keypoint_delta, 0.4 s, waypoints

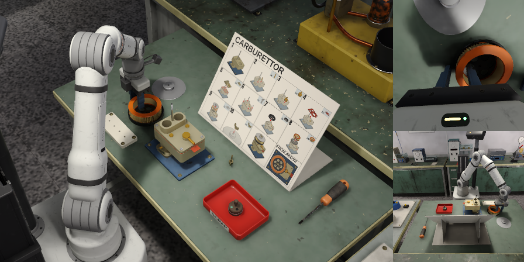R -204 1274 1321, 0 100 -1, 62 0 -79, 36. Base. Camera 1292, 0 73 68, 100 0 0

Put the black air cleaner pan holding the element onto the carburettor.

R500500500514501483487501517 B500500500
